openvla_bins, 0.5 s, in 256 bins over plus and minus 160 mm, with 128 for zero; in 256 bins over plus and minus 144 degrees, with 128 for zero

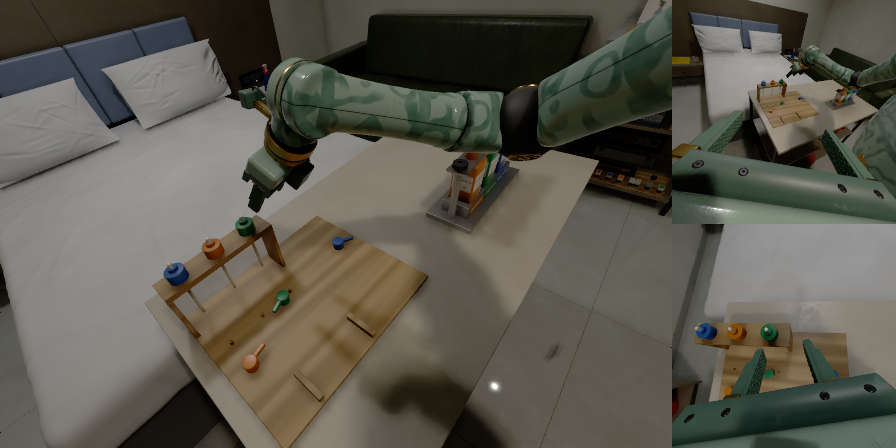R -118 -52 518, -41 45 80, 47 -64 60, 52. L -8 217 -111, -21 -33 92, 97 -21 15, 110. Base. Camera 509, -12 -73 -67

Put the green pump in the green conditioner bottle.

107 137 126 128 127 128 120 128 128 128 128 128 128 255 128 128 128
